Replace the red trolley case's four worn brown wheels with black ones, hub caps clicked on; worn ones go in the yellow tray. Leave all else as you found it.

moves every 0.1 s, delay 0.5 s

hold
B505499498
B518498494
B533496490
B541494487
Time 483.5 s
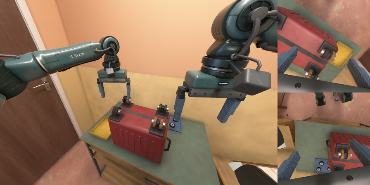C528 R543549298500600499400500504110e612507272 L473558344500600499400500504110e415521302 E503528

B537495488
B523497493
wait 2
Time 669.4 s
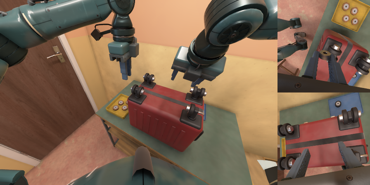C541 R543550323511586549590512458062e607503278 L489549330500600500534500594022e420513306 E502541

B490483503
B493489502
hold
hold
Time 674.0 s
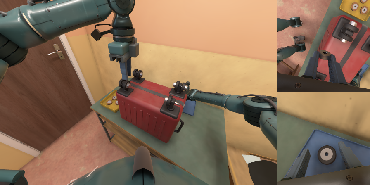C541 R583637400494567574600500508062e599561296 L489549330500600500534500594022e422513304 E502541

hold
hold
hold
R500500500500501500460
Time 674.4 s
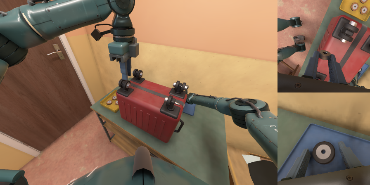C541 R583646400494567574600500508062e592565298 L489549330500600500534500594022e422513304 E502541

R500500500500501500460
R500500499500500500460
R500500499500500500460
R500500500500500500490
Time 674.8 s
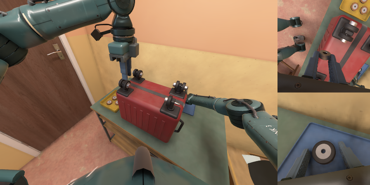C541 R583646400494567574600500508062e592566299 L489549330500600500534500594022e422513304 E502541

R500500500500500500490
R500498500500500500490
R500492499
R501481496499500501500
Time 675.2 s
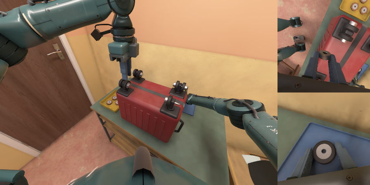C541 R583646400494567574600500507048e592566298 L489549330500600500534500594022e422513304 E502541

R502467490499501502500
R502457482498504508500
R502452473496508515500
R501452466493512521500
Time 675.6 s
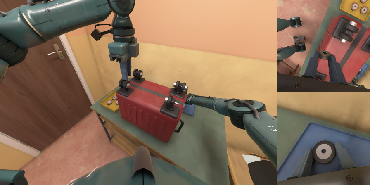C541 R583645400494567574600500507048e593565298 L489549330500600500534500594022e422513304 E502541

R500454463491514523500
R500455461490514524500
R499456460489515525500
R499456459488516525500
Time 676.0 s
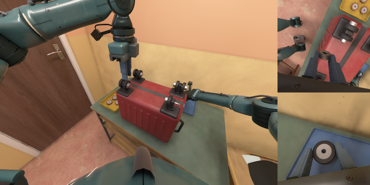C541 R584627391491569572599515499048e609555291 L489549330500600500534500594022e422513304 E502541

R497456459487516524500e521482466 Le500500500
R496456460486516523500
R495456460486516522500
R495455461486516521500
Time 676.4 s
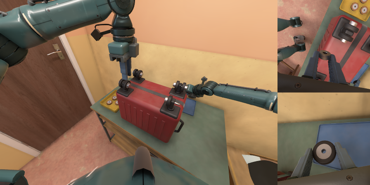C541 R585610378482573566588541478048e623545276 L489549330500600500534500594022e422513304 E502541

R493454462486515520500
R492457466487513517500
R492462472489511513500
R493473481492507508500
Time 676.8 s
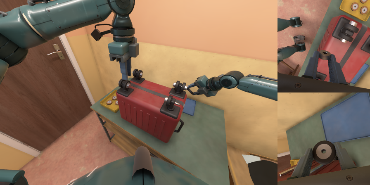C541 R583589359472577557560560447048e631539262 L489549330500600500534500594022e422513304 E502541

R496487491496503504500
hold
hold
hold
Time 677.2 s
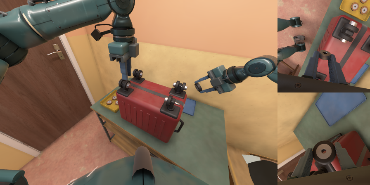C541 R581574347465579550537561430048e634537253 L489549330500600500534500594022e422513304 E502541

hold
B500500495
B499501481
B499501462
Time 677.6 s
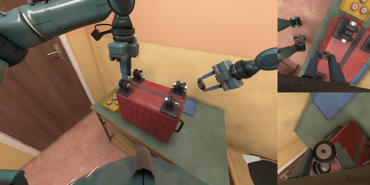C541 R580570345464580549533560427048e634537252 L489549330500600500534500594022e422513304 E502541

B498501447
B498501443
B498502449
B499501463
B499501482
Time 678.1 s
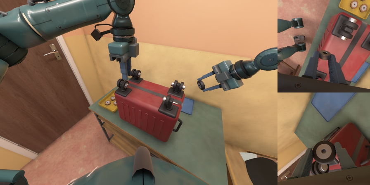C541 R580570345464580549534560427048e633536255 L490549330500600500534500594022e420513303 E502541

hold
R499500500
hold
hold
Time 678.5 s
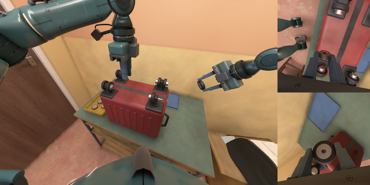C540 R580570345464579549533560427048e634537252 L489549330500600500534500594022e422513305 E502541

hold
hold
R488496493498503503500
R475493486496506507500
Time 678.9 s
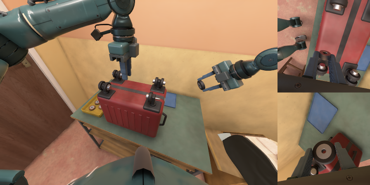C541 R580570345464580549533560427048e634536252 L489549330500600500534500594022e422513304 E502541

R461489479493509511500
R454487475491511514500
R450486473489513516500
R449487473487514517500
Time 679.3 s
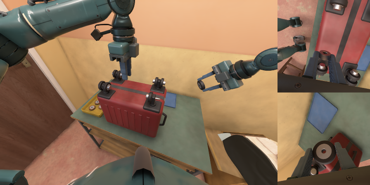C541 R578570344463580548531559426048e634536252 L489549330500600500534500594022e422513304 E502541

R449488473486514517500e495491514
R450490474486514517500e495490514
R451493475486514516500e493489517
R454498477487512515500
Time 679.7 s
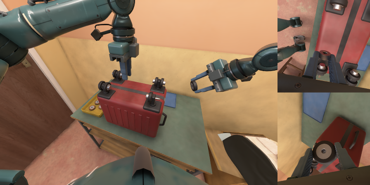C541 R558564333455578545505552415048e633535254 L489549330500600500534500594022e422513304 E502541

R462508484490509511500
R473516491493506508500
R486513497
R495506499
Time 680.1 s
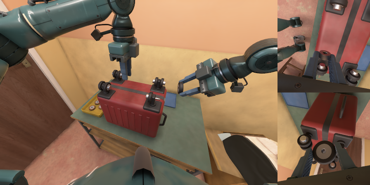C541 R540561323447575540480535408048e631531261 L489549330500600500534500594022e422513304 E502541

R500501500500500500500
R500500500
R501501501
R501512503499501500500
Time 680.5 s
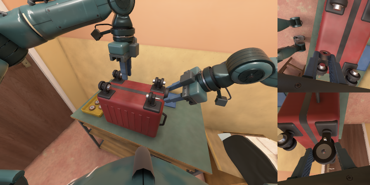C541 R528565319442573537468522408048e628531267 L490549330500600500534500594022e422513304 E502541

R501522505
R500522505500501501500
R500515503
R499508502
R497503502
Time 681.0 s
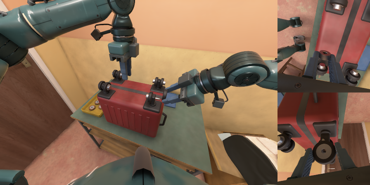C541 R528567319443573537467522408048e628531267 L489549330500600500534500594022e422513304 E502541

R494501503
R491500503
R488500504e492495513
R488500504e491494513
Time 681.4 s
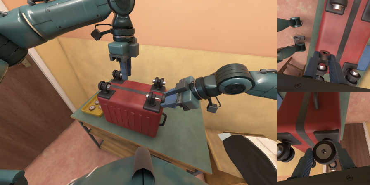C541 R528574320442572538466521408048e628534268 L489549330500600500534500594022e422513304 E502541

R492500503
R497499501
hold
hold
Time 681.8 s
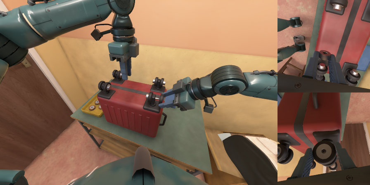C541 R524574322442573538466521408048e625533272 L489549330500600500534500594022e422513304 E502541

hold
hold
hold
R501500500
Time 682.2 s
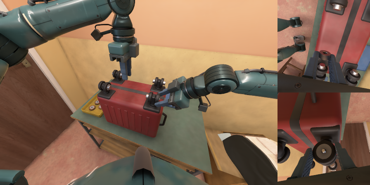C541 R522574323442572538466521408048e624532274 L489549330500600500534500594022e422513304 E502541

hold
hold
hold
R500500500499500500540
hold
R500500500500500500500
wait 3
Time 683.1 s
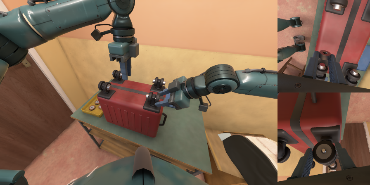C541 R523574323442573538467521408048e624532274 L489549330500600500534500594022e422513304 E502541

hold
hold
R502500498 L505504499
R505501496 L514510498
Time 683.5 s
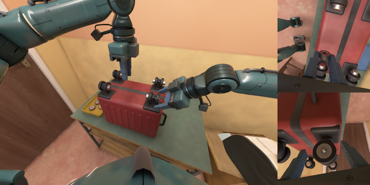C541 R523574323442573538467521408085e624532274 L489549330500600500534500594022e422513304 E502541

R507502494500500504500 L524516496
R507503494501499510500 L534519495
R506504496501499515500 L541519492
R503506499501498519500 L546517490500500499500e537501506
R499506502501498520500 L548513487
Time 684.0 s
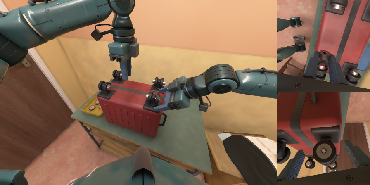C541 R523574322442573538466521408088e625533273 L491551330500600500534500594022e424514305 E502541

R496504504501498519500 L549509485
R496502505500498517500 L545510485
R496502504500498515500 L536515488500500499500
R497502503500499513500 L524519492
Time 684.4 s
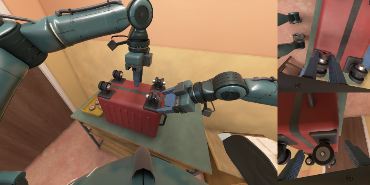C541 R526576320432562538464516408088e630539264 L505558327499600500534500594022e436516309 E502541

R496503502501499512500 L513520495
R496503501501498511500 L506517498
R496504500500498509500 L502514499
R496506501500499507500 L500511500
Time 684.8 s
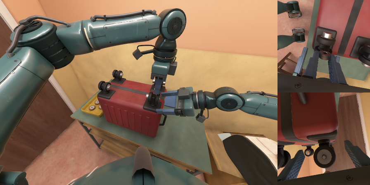C541 R524577322415540535464506407088e631545260 L526564321500600500534500594022e452517309 E502541

R494509502500499505500 L497509501e497501501
R494509502 L497506501
hold
hold
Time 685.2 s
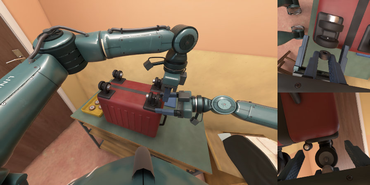C541 R523578322410527534465501406088e631554259 L530570320501600500534500594022e455521310 E502541

hold
R500500500500500500460
R500500500500500500460
R500500500500500500460
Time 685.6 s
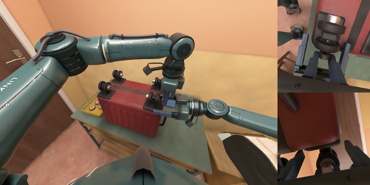C541 R521582323408522533466499406088e630559259 L529574320501600500534500594022e454522310 E502541

R500500500500500500460
R501500501500500500490
R500500501500501500490
R500500501500501500490
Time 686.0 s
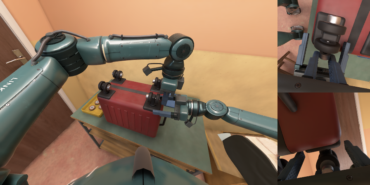C541 R521582323408522533466499406078e630559259 L529574320501600500534500594022e454522310 E502541

L498500501
L496500502
L495500502
L496500501
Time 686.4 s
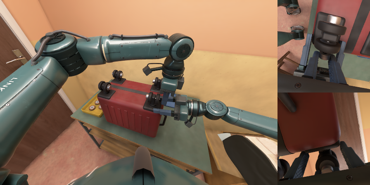C541 R521582323408522533466499406068e630559259 L529574320501600500534500594022e454522310 E502541

L496500501
R501500501 L496500502
R503500500 L493500503
R506500499 L491500503
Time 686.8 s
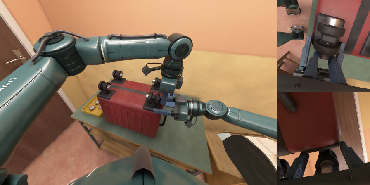C541 R520582323408522533466499406068e630559260 L528574321501600500534500594022e453522310 E502541

R508500498 L488500504
R511500497 L486500505
L486500506
L487500505
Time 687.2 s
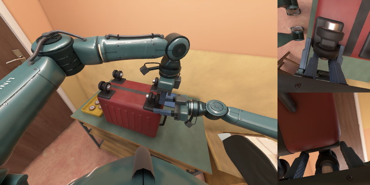C541 R521582323408522533466499406068e630559259 L526574321501600500534500594022e452522311 E502541

hold
hold
R507500499 L493500503
R504500500 L497500502
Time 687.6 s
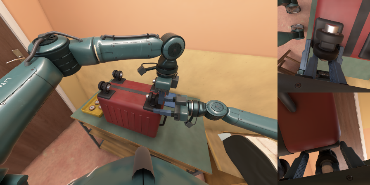C541 R521582322408521533466499406068e630559259 L526574321505600499535499594022e449523311 E502541

R502500501 L500500500
R501500501 L503500499
R500500501
hold
hold
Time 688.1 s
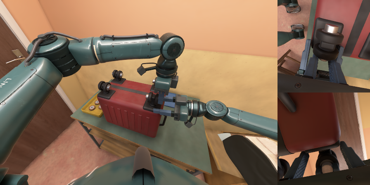C541 R520582323408521533466499406068e630560259 L525574321502600499534500594022e450523311 E502541

R500500502500501500520 L503500499499500499515
hold
R500500500
R500500499500500499500 L501499500
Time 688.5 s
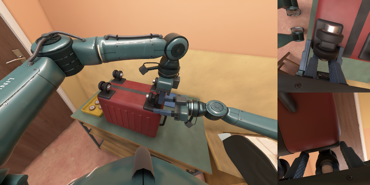C541 R521582323408522533466499406068e630559259 L526574321500600500534500594022e452522311 E502541

R501499499 L500498500
R503493499 L499492501
R506484499e504489496 L497484501
R509476498e506484493 L491475503e493485496
